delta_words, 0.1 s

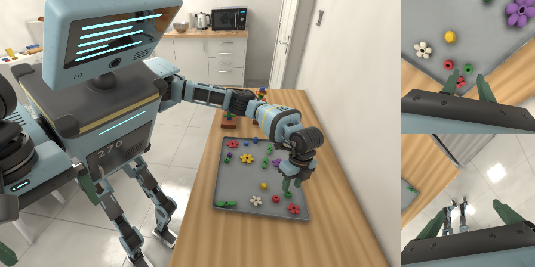R -239 284 171, 0 100 0, -64 0 -77, 110. L 297 586 472, 0 100 -1, 94 0 33, 41. Base. Camera 1429, -3 58 81, 100 5 0

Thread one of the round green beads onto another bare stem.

R right 0 L down 15 away 1 tipaway 0 B500500500
